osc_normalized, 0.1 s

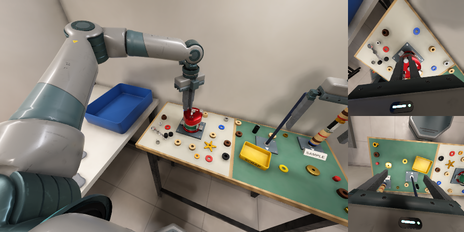R 585 -247 992, 0 0 -100, 0 100 0, 128. L 628 206 904, 0 0 -100, 84 -54 0, 18. Base. Camera 131 37 1319, 66 33 -68, 44 -90 0

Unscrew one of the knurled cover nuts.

[0.000, 0.000, 0.000, 0.000, 0.000, 0.000, -1.00, 0.000, 0.000, 0.000, 0.000, 0.000, 0.341, 1.00, 0.000, 0.000, 0.000]
